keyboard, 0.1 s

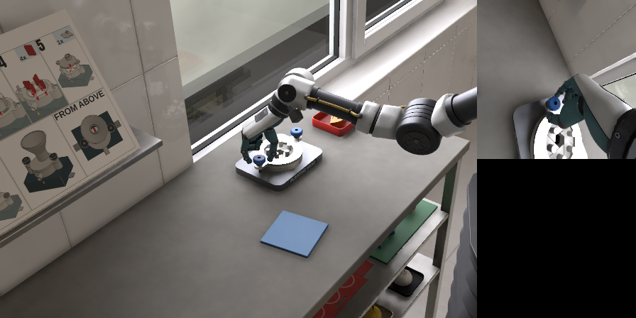R -16 905 1286, 0 100 0, -100 0 -6, 23, tips 15 20 124, 15 73 125, 6 43 74, -10 40 66, -21 39 59. Base. Camera 972, -4 57 82, 100 8 0

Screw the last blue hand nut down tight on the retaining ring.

> x7
